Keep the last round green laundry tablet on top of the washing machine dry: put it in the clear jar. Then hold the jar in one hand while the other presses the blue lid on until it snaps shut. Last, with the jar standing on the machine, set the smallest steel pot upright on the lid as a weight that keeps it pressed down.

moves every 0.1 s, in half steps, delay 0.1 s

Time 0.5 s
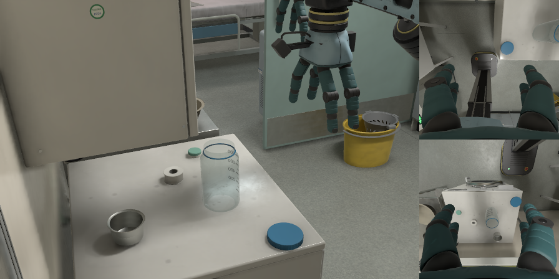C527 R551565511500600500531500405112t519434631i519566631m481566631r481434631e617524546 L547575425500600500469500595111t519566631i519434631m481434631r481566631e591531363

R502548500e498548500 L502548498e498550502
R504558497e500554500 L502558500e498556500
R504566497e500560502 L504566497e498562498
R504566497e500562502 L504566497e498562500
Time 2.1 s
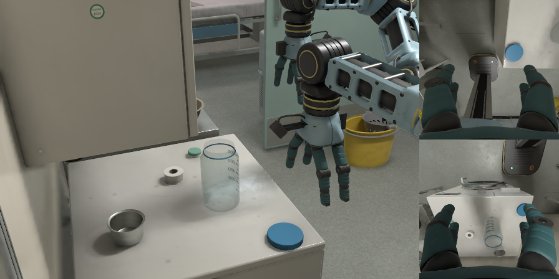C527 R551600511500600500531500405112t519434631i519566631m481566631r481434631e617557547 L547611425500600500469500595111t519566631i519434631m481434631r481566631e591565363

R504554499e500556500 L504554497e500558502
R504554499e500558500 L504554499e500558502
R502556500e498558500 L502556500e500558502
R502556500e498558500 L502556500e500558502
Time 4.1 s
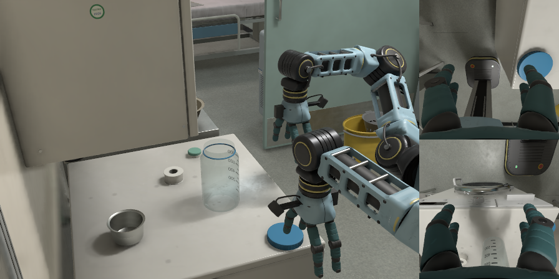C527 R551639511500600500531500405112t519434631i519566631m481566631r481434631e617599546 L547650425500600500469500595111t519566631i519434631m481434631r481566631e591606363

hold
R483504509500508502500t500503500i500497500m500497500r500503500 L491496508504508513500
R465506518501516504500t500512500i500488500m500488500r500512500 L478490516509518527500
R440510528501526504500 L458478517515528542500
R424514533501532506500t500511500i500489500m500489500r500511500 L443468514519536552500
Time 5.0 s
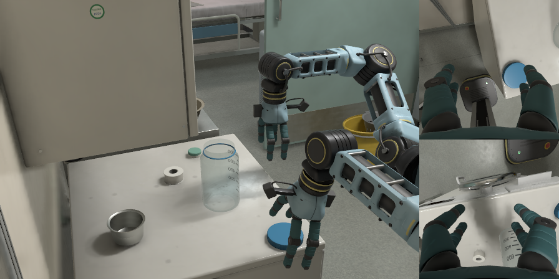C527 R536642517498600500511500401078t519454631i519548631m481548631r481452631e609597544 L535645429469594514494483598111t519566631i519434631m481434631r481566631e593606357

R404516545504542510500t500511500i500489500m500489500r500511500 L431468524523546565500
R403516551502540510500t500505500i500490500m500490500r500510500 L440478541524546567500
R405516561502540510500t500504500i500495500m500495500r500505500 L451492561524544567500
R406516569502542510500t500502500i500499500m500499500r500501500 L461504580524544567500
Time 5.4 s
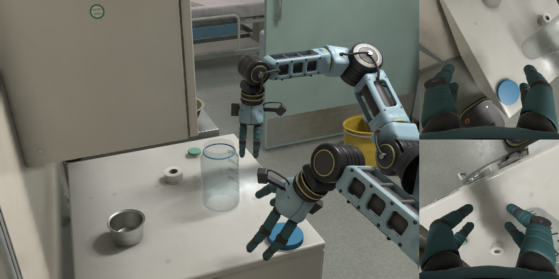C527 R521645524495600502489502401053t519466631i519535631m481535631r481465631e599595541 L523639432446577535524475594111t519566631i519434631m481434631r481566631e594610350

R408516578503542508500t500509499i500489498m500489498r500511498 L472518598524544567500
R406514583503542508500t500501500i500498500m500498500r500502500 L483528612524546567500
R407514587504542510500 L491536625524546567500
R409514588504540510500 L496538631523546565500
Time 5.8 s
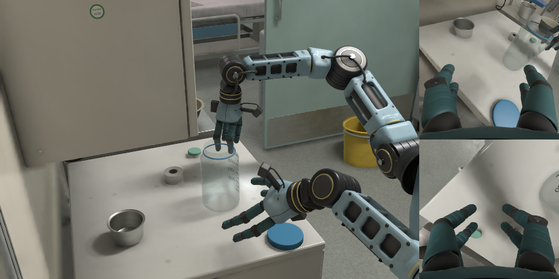C527 R509647533492600504470501405042t519471631i519530631m481530631r481470631e588596537 L517639444435554553549477584111t519566631i519434631m481434631r481566631e591619349

R415514583504538510500 L496536622523544561500
R423512574503534508500 L494530607520540556500
R436508555503528508500 L493522580516534546500
R452506539501522506500 L491514556512526536500
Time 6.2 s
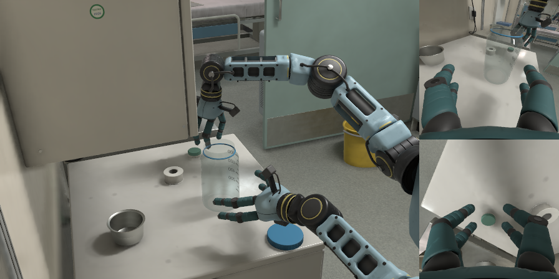C527 R493650548490599507449501414046t519469631i519531631m481531631r481469631e574600531 L515644465438522575575491565111t519566631i519434631m481434631r481566631e586634356

R469502523501514506500 L495508533510516523500
R486500511
hold
hold
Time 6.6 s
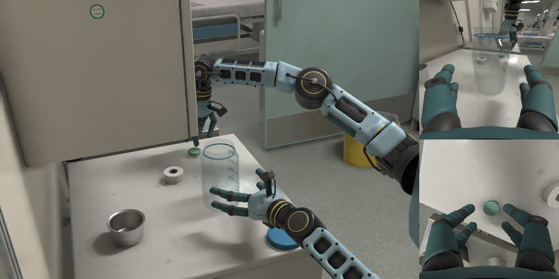C527 R487651553489599508441500419046t519469631i519531631m481531631r481469631e566605526 L514646472444509582583500556111t519566631i519434631m481434631r481566631e584642361

hold
hold
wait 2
R506496499
L504496497
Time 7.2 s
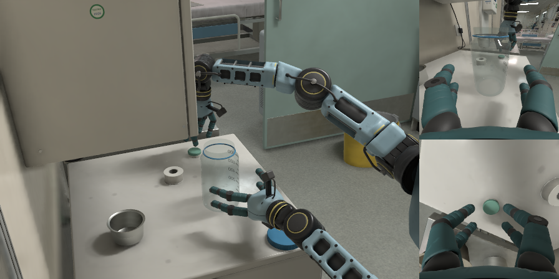C527 R486651554488599509440500420046t519469631i519531631m481531631r481469631e566605526 L514646473444507583583500556111t519566631i519434631m481434631r481566631e584643362

hold
hold
hold
hold
R500512498 L493500517e496508525
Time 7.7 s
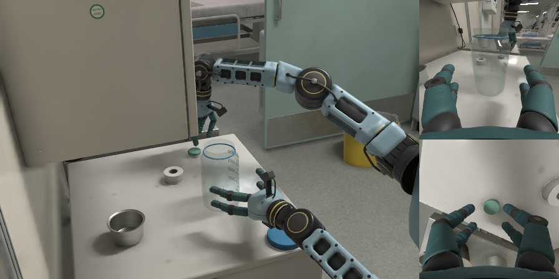C527 R486650554488599509440500420046t519469631i519531631m481531631r481469631e566605527 L514645473444507583583500556111t519566631i519434631m481434631r481566631e584643361

R493526497 L484500535e492502546
R489542498 L471502558e490494571
R490550500 L463504567
R494550501 L461504567
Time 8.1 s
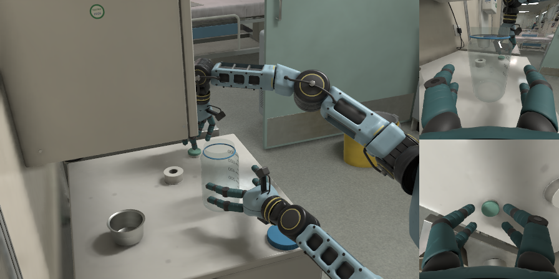C527 R485655554488599509441500420046t519469631i519531631m481531631r481469631e565607526 L511646478445508583583500556111t519566631i519434631m481434631r481566631e583643367

R498546500 L466502561
R500538500 L472500547
R502528500 L479500534
L487500520
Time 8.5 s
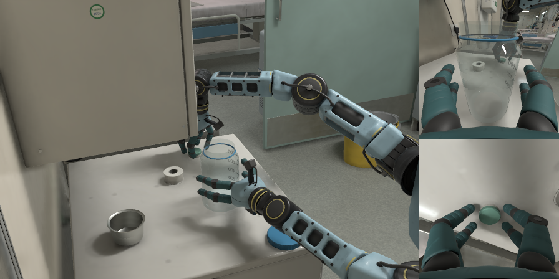C527 R484662554488599509440500420046t519469631i519531631m481531631r481469631e564609527 L505647488445508583583500555111t519566631i519434631m481434631r481566631e582639380

R504508497
hold
hold
hold
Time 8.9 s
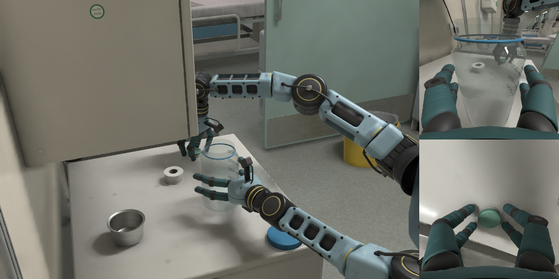C527 R484663554488599509441500420046t519469631i519531631m481531631r481469631e564610527 L504647490445507583583500556111t519566631i519434631m481434631r481566631e583637384

hold
L504498499
hold
hold
L506498499
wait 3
Rt500506500i500494500m500494500r500506500 L504498497t500494500i500506500m500506500r500494500
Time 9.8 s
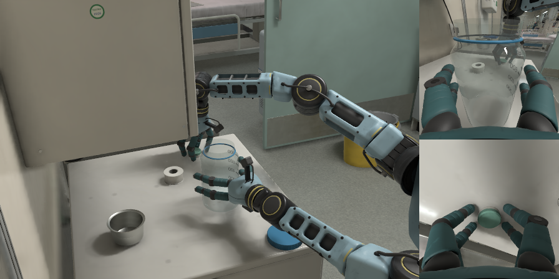C527 R484664554488599509440500420046t519469631i519531631m481531631r481469631e564610527 L504647490444508583583500556111t519566631i519434631m481434631r481566631e583638385

Rt500512500i500488500m500488500r500512500 Lt500488500i500512500m500512500r500488500
Rt500512500i500487500m500487500r500513500 Lt500488500i500512500m500512500r500488500
Rt500511500i500488500m500488500r500512500 Lt500489500i500511500m500511500r500489500
Rt500506498i500490497m500490497r500510497 Lt500493500i500507500m500507500r500493500
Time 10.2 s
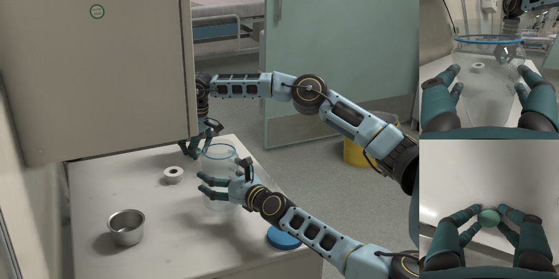C527 R484663554488599509440500420025t519480631i519521631m481521632r481479632e564610527 L504647490444507583583500556093t519554631i519445631m481445631r481555631e583638384

Rt500509496i500485494m500483493r500516493 Lt500495501i500508502m500508502r500493502
Rt500509495i500485493m500482492r500516492 Lt500489501i500519502m500519502r500482502
Rm500484493r500515493 Lt500483501i500528501m500527501r500474501
Rt500509497i500487495r500515494 Li500526501m500526501
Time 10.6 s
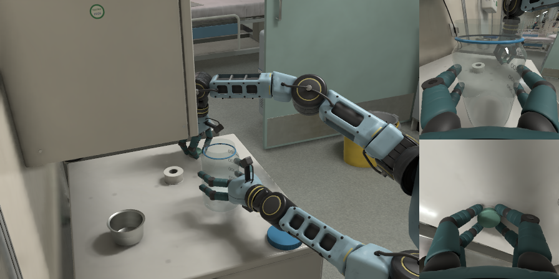C527 R484664554488599509440500420019t519482630i519517630m481519631r481481630e564610527 L504647490444508583583500556089t519553631i519447632m481447632r481553632e583638384

Rm500485494
hold
hold
R502474488500496502500 L514484485496500503500
R498448474497492507500 L524468472491500508500
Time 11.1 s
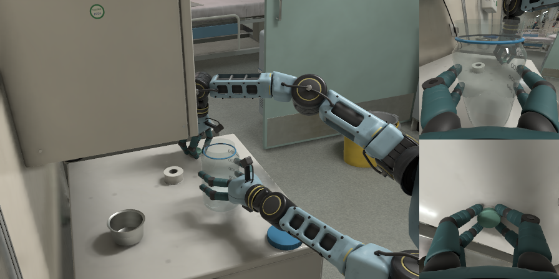C527 R484664554488599509440500420019t519482630i519517630m481519631r481481630e564610527 L504647490444508583583500556089t519553631i519447632m481448632r481553632e583637384

R497422448492480515500 L536460451480500515500
R499408425488468524500 L542462436470502525500
R505404408485454531500 L537470429463502531500
R511406397482448536500i500486494m500483493r500516494 L525478431459502533500
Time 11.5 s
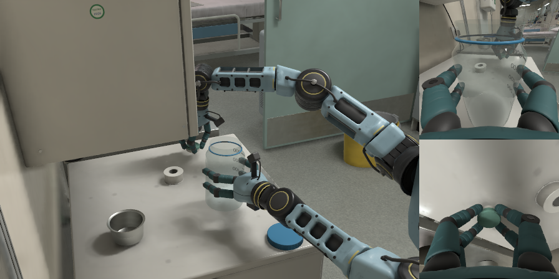C527 R483656550484598506445496416019t519482630i519517630m481519631r481481630e568605528 L506643485444510582583507556089t519553631i519447632m481448632r481553632e583634376

R520410389480446538500t499511496i500484493m500481492r500519493 L507484436457500534500
R527414384480446538500t499512496i500481492m500479491r500521492e572496557 L490488443459500531500
R537420382480446538500t499513495m500478490r500522490 L475490449459500531500
R543424381482448536500i500481492r500522491 L462488454461500531500
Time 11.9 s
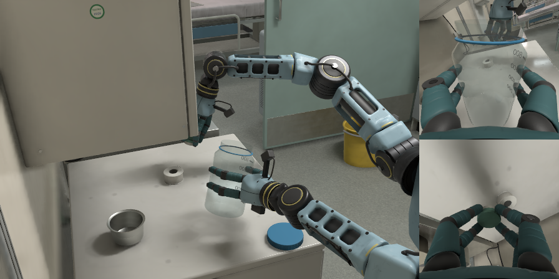C527 R484641532464593488475478406019t519482630i519517630m481518630r481482630e580600535 L509640474442518579579536550089t519553631i519448632m481448632r481553632e585623367

R551430380482448536500 L453488459461500531500
R557434381481448534500 L447486464462500529500
R563438380481448534500 L448484468464498528500
R569444381480448536500 L452482470466498528500
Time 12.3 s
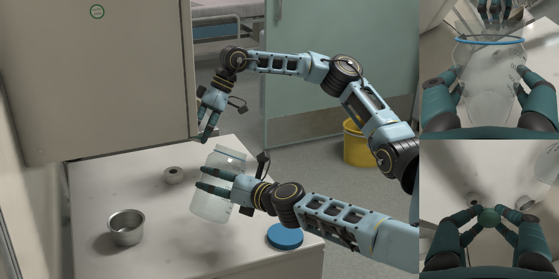C527 R490630513453583469506468405018t519483630i519517630m481518630r481482630e589604543 L502639468439524575572557540089t519553631i519448632m481448632r481553632e588611371

R571452380481448534500 L465482473469498523500
R573460380483452531500e507568531 L478486475475498518500
R566472387486460525500 L489490484484500513500
R556484397489472518500 L496494489491500508500
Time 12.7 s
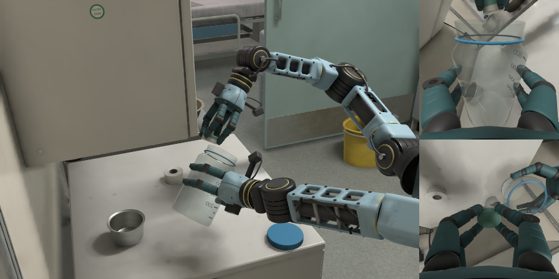C527 R500622495450570449536463414018t519483630i519517630m481518630r481482630e593612549 L496637464435528570563572530089t519553631i519448632m481448632r481553632e591605378

R537498417492482512500
R522508436
R509510460
hold
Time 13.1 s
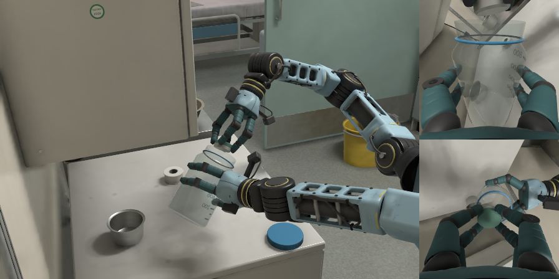C527 R506620481451564440549463421018t519483630i519517630m481518630r481482630e593616551 L495636463434529569561575527089t519553631i519448632m481448632r481553632e591604379

Rt500508498i500488496m500485494r500514495
hold
L504498499
Ri500487495
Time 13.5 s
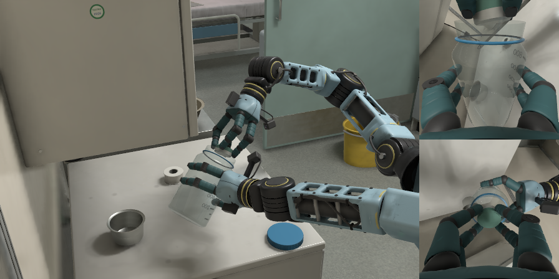C527 R507621478452563439550463422019t519482630i519517630m481519630r481482630e593615550 L495636463434529569561575527089t519553631i519448632m481448632r481553632e591604379

Rt500506498i500490496m500488496r500511496
Rt500502499i500497499m500496499r500504499
Rt500499500i500501500m500501500r500499500
Rt500497500i500503500m500503500r500497500
Rt500495500i500505500m500505500r500495500
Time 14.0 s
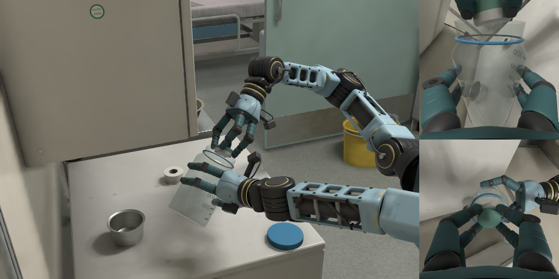C527 R507621478452563439550463422021t519481630i519519630m481520631r481480631e593615550 L495636463434529569561575527089t519553631i519448632m481448632r481553632e591604379

Rt500488500i500513500m500512500r500488500
Ri500511500m500510500r500490500
Ri500507500m500506500
Rr500498500
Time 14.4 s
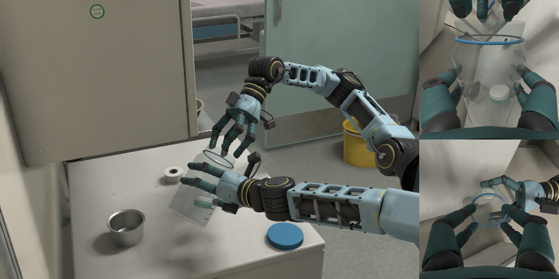C527 R507621478452563439550463422044t519470630i519530631m481530631r481470631e593615550 L495636463434529569561575527089t519553631i519448632m481448632r481553632e591604379

hold
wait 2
R523486514502500500500t499488500i500513500m500513500r500487500
R543476529506500497500t499479500i500522500m500522500r500479500 L504498499502500498500
R575474536515500491500t500482500r500481500 L509500503510504490500
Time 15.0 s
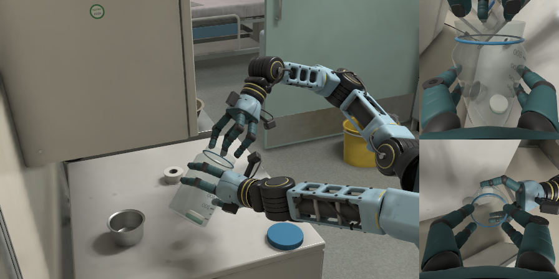C527 R507621479452564439550463422051t519466631i519533631m481533631r481467631e593615550 L495636463434529569561575527089t519553631i519448632m481448632r481553632e591604379

R597484534526498484500t500490500i500512500 L515498506521508478500
R606506515535498478500 L524496508535514466500
R602530493540498475500 L528490511543518456500
R590554467542498475500 L533490515549520451500
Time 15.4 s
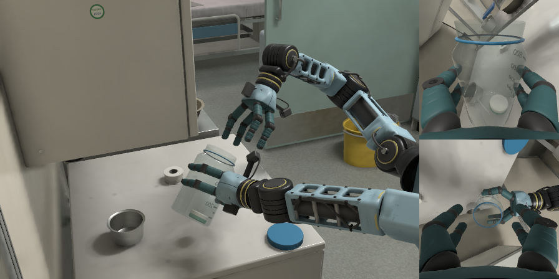C527 R519619484456572446548468419087t519448631i519551631m481551631r481449631e597617552 L496637464439529574568567531089t519553631i519448632m481448632r481553632e591604379

R578572446542498473500 L533492517552520449500
R567588428540496473500 L529500517550520449500t500482502m500524501
R554596414538496473500 L523508516550520449500e474558490
R545600405538496475500 L516522513545518454500
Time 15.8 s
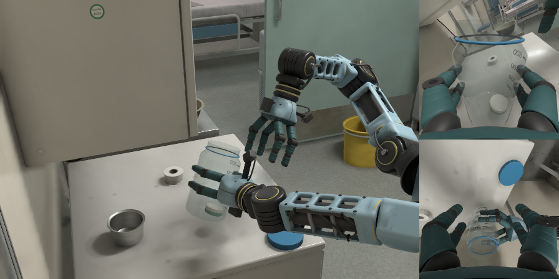C527 R532628478467587463545480413088t519448631i519552631m481552631r481448631e601606549 L501636467454522586586537537089t519553631i519448632m481448632r481553632e589607378

R538600402536496476500 L512532510542516458500
R535596407533496478500e440414399 L507542507533514468500
R534586415529498479500e427444407 L505546505523510478500
R531568434526498483500e428472425 L505544503512506488500
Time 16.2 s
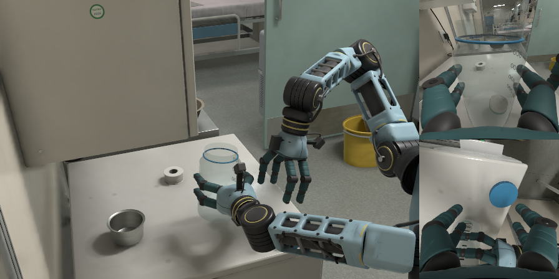C527 R538643464479596481545492411088t519448631i519552631m481552631r481448631e596590535 L503640469466511593594507533089t519553632i519448632m481448632r481553632e585617377

R528550451520498486500e436490444 L502538502
R521530470512498490500e456498465 L504524501
Re473502482
L504504499
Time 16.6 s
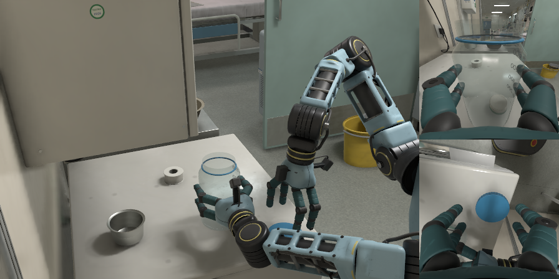C527 R541652456487599493545500411088t519448631i519552631m481552631r481448631e586586525 L503645469469508595595500531089t519553632i519448632m481448632r481553632e584623378

R506502497
R504500497
hold
hold
hold
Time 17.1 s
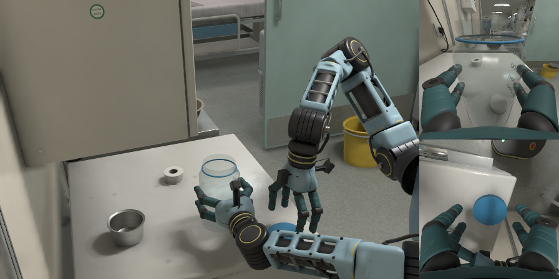C527 R543654455489599494545500411088t519448631i519552631m481552631r481448631e585586525 L503647470469508595595500531089t519553632i519448632m481448632r481553632e584624378

R492512491e481508493
R486528486e464516490
R483542485e452526492
R487548486e453530496
R492544491e463526498 L504498499502500500500
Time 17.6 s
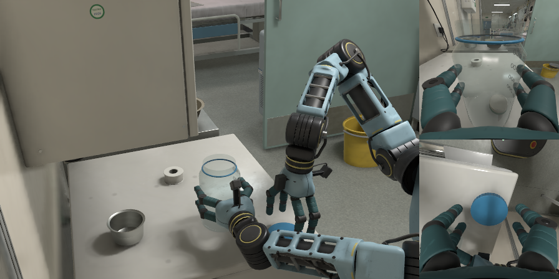C527 R541657454489599494545500411088t519448631i519552631m481552631r481448631e581588524 L503647470469508595595500531089t519553632i519448632m481448632r481553632e584624378

R499536494e475518498
R502524498e488510498
Re493506497
R502504500
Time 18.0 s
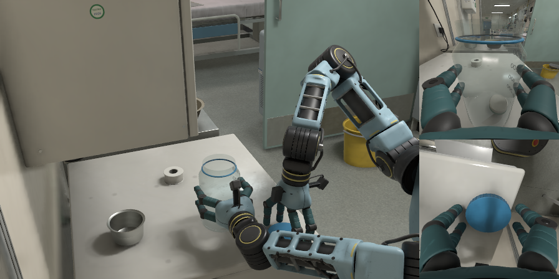C527 R539663453489599494545500411088t519448631i519552631m481552631r481448631e577591524 L503647470469507595595500531089t519553632i519448632m481448632r481553632e584624378

hold
hold
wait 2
Rt500513500i500488500m500488500r500512500
hold
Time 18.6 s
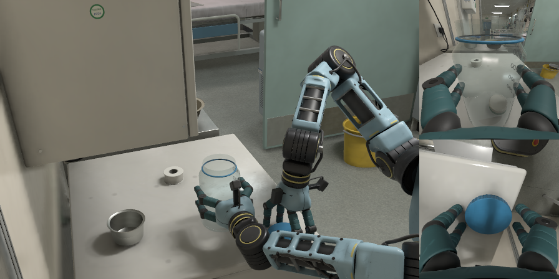C527 R539664453489599494545500411088t519448631i519552631m481552631r481448631e577591524 L503647470469507595595500531089t519553632i519448632m481448632r481553632e584624378

Rt500512500i500488500m500488500r500512500
Rt500501500i500494500m500499500r500505500
Rt500513500i500481499m500479499r500519499
Rt500526496i500462492m500459492r500538492
Rt500536491i500448482m500446482r500551482
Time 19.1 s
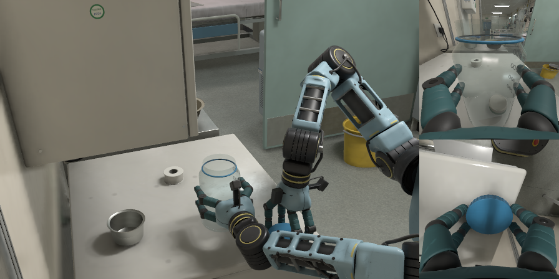C527 R539664453489599494545500411069t519458631i519543631m481544631r481458631e577591524 L503647470469507595595500531089t519553632i519448632m481448632r481553632e584624378

Rm500447481
hold
Ri500449481
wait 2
R506474501502492500500
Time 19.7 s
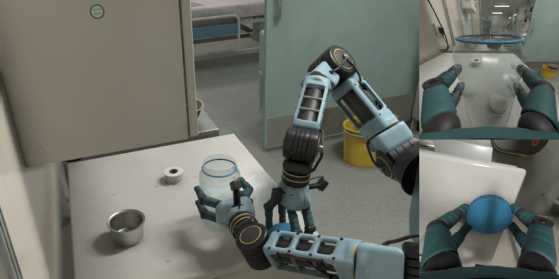C527 R539664453489599494545500411065t520461631i519542631m481543631r481460631e577591524 L503647470469507595595500531089t519553632i519448632m481448632r481553632e584624378

R511446502502484500500
R513410506502478500500
R516386509500474500500e524498520
R511370516500472500500e523498518
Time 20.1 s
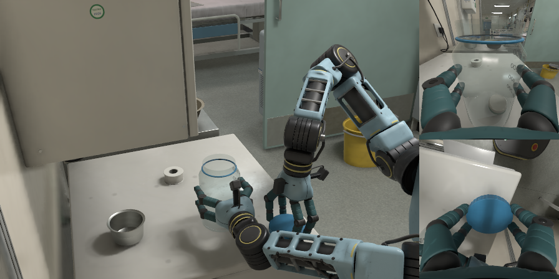C527 R540655453489599493552500414065t520461631i519542631m481542631r481460631e578591525 L503647470469507595595500531089t519553632i519448632m481448632r481553632e584624378

R499360520500472500500e518496511
R482358527500472500500
R463360533500472500500
R439372537500470500500
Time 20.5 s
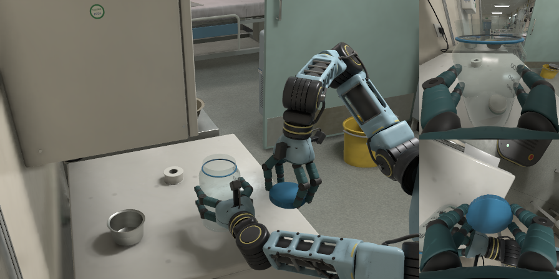C527 R540635457490599491564500423065t520461631i519542631m481542631r481460631e582590528 L503647470469507595595500531089t519553632i519448632m481448632r481553632e584624378

R418388540502470500500
R396412544502470500500
R379436543500470502500
R377464541500472502500
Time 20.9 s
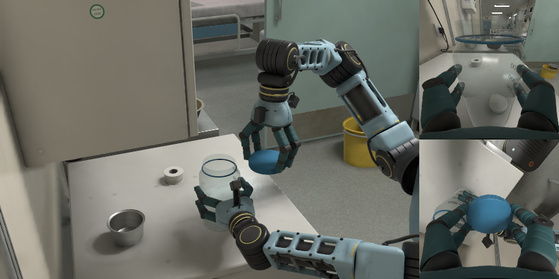C527 R527618463492599490575499434065t520461631i519542631m481542631r481460631e580588523 L503647470469507595595500531089t519553632i519448632m481448632r481553632e584624378

R382484536500474502500e442514447
R399502529500476502500e445520452
R417514522500478502500
R442520516503480504500
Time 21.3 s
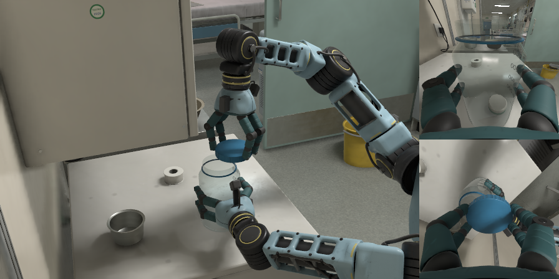C527 R511615468494599488583499444065t520461631i519542631m481542631r481460631e572589515 L503647470469507595595500531089t519553632i519448632m481448632r481553632e584624378

R461520511503484504500
R480516503501488504500
R492508501500494502500
hold
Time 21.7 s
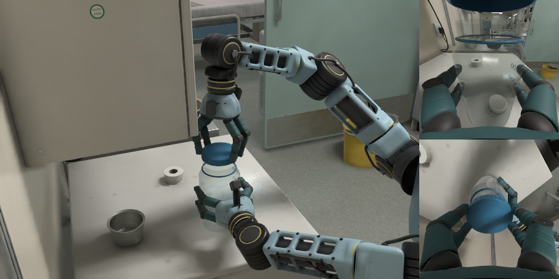C527 R503618470494599488588500453065t520461631i519542631m481542631r481460631e568592512 L503647470469507595595500531089t519553632i519448632m481448632r481553632e584624378

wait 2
Ri501449481m501448480r501550481
R502502500i501449481m501448480r501550481
R502506502i501449481m501448481r501550481
R502510502i501449481m501448481r501550481
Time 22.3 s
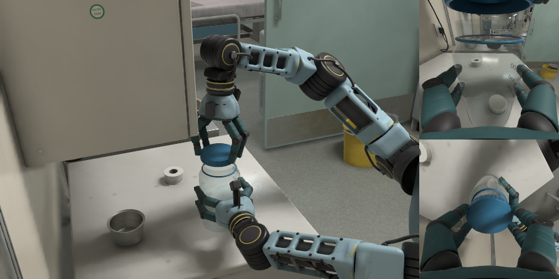C527 R502619471494599488588500453065t520461631i519542631m481542631r481460631e568592512 L503647470469507595595500531089t519553632i519448632m481448632r481553632e584624378

R502512500i501449481m501448481r501550481
R502512500i501449481m501448481r501550481
R502512500i501449481m501448481r501550481
R502510500i501449481m501448481r501550481
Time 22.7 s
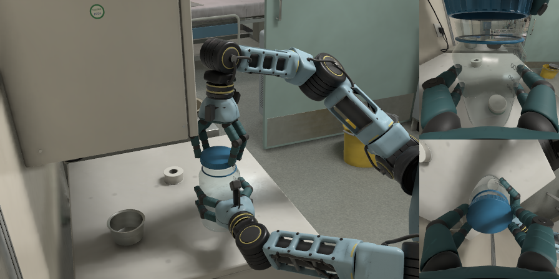C527 R502621471494599488588500453065t520461631i519542631m481542631r481460631e568593513 L503647470469507595595500531089t519553632i519448632m481448632r481553632e584624378

R504510499i502449481m502448481r502550481
R504510497i502449481m502448481r502550481
R504498499i502449481m502448481r502550481
Ri502449481m502448481r502550481
